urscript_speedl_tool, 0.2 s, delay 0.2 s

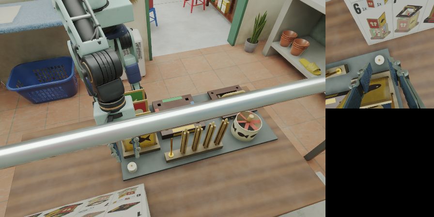R -115 530 260, 6 97 -24, -96 0 -26, 42. Camera 1434, -1 77 63, 100 1 0

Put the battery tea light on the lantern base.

speedl(in_tool([0.000, 0.002, 0.015, 0.00, 0.00, 0.00]), a=5)
rq_move(177)
